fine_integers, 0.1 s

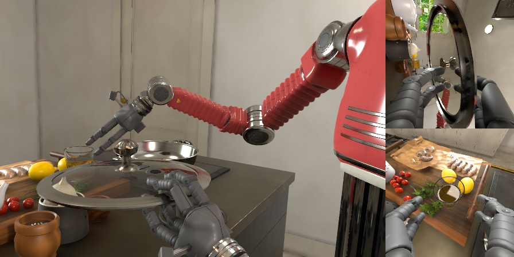R 584 -558 152, 70 -20 -68, -28 -96 0, 104, tips 18 -60 147, 18 60 147, -18 60 147, -18 -60 147. L 490 -60 174, 46 -80 39, -19 34 92, 18, tips 18 17 146, 18 -18 146, -18 -17 146, -18 17 146. Camera 589 512 379, -25 -95 -17, -97 25 4
58404,-55765,15199,27567,-3890,11948,10352,1825,-5975,14669,1842,5977,14693,-1842,5976,14681,-1842,-5970,14671,49010,-6028,17406,11464,3070,4552,1826,1849,1673,14634,1842,-1753,14589,-1842,-1717,14575,-1842,1698,14614

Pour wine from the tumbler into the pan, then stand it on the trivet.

59037,-55904,14361,27565,-3878,11954,10054,1826,-5775,14669,1842,5777,14693,-1842,5776,14681,-1842,-5770,14671,48958,-6037,17654,11241,3006,4574,333,1843,-660,13477,1842,1653,12884,-1842,1588,12873,-1842,-1704,12766
